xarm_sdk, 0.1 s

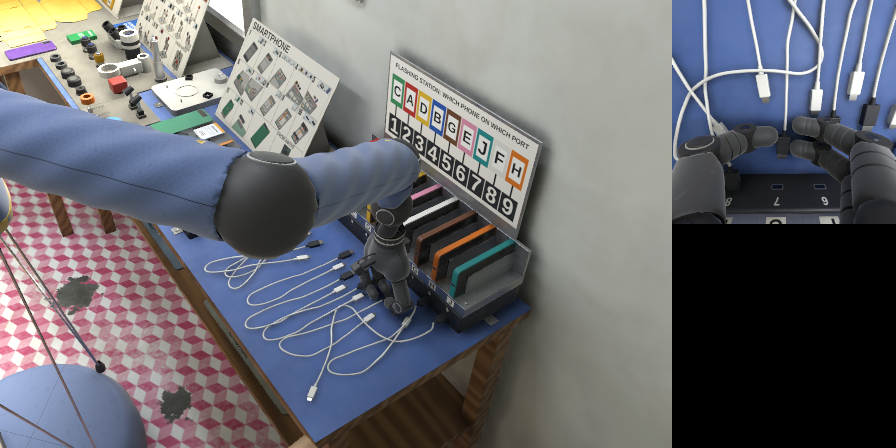R 733 -550 2, 3 1 -100, 8 100 1, 15, tips 0 -19 158, 15 19 160, -15 18 160. Base. Camera 107 -1206 1001, 45 60 -66, 81 -59 1
arm.set_servo_cartesian([732.7, -549.9, 2.2, 179.2, 1.6, 175.2])
arm.set_gripper_position(82)
arm.move_thumb(0.0, -18.7, 158.5)
arm.move_index(15.2, 18.7, 159.7)
arm.move_middle(-15.2, 18.4, 160.0)
base.move(0.0, 0.0, 0.0)

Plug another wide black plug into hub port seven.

arm.set_servo_cartesian([732.5, -549.5, 0.8, 179.4, 1.6, 175.3])
arm.set_gripper_position(45)
arm.move_thumb(0.0, -17.0, 158.4)
arm.move_index(15.2, 14.8, 159.6)
arm.move_middle(-15.2, 16.6, 160.0)
